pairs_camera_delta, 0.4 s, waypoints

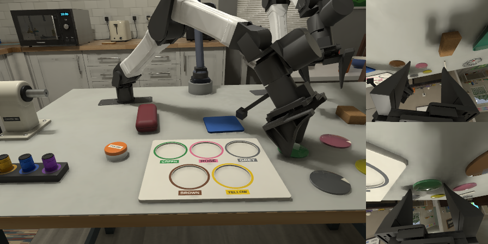R 246 52 521, 48 88 -5, 66 -32 68, 75. L 415 -103 671, 4 99 -15, 90 -10 -43, 75. Camera 1102, -3 -91 -41

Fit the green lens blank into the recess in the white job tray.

R: position x=+3 y=+1 z=-1 rotation rx=-0.6 ry=+0.1 rz=-0.9 grip=-12
